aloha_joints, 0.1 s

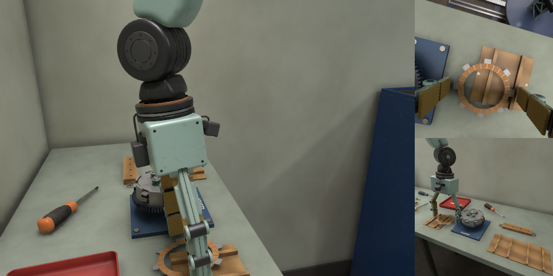R joints -9 45 115 2 27 141, 673 104 28, -13 -1 -99, -71 70 9, 138. Torso joints 153. Base. Camera 429 524 395, 42 -85 -32, -90 -44 0
[-0.153, 0.783, 2.007, 0.032, 0.480, 2.468, 0.78, 0.153, 0.000, 0.000, 0.000]

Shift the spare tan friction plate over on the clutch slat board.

[-0.153, 0.789, 2.003, 0.032, 0.485, 2.469, 0.78, 0.153, 0.000, 0.000, 0.000]
